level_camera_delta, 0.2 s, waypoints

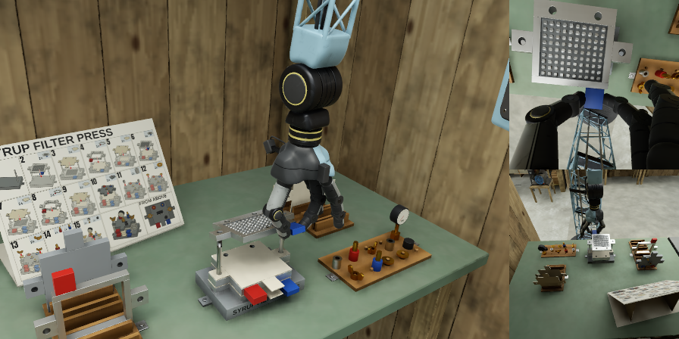R 104 443 741, -1 100 0, 81 0 59, 24, tips 0 -25 175, 30 95 176, 0 22 177, -30 94 177. Base. Camera 1481, 2 40 91, 100 -6 0

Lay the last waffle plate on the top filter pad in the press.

R501510498500500499485t500525490i500501500m500464482r500500500 B500500500
